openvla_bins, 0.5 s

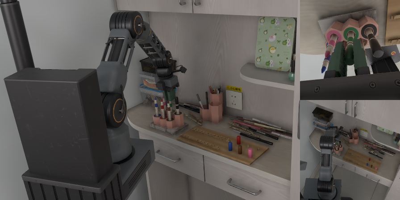R 90 -15 1668, 21 86 46, 70 20 -68, 15. Base. Camera 776, -11 -92 -38

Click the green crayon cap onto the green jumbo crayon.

128 134 131 128 128 128 0 128 128 128
